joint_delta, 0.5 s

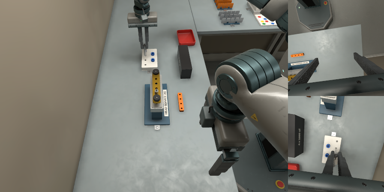R joints 114 38 -117 82 -70 82 -53, 687 -306 121, -1 0 -100, 100 0 -1, 13. L joints 125 51 -100 113 117 -97 62, 504 273 247, 0 0 -100, 0 100 0, 128. Torso joints 551. Base. Camera 647 477 729, 5 -61 -79, -100 -1 -5

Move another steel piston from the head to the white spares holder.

R479506497511483477507487 B500500500
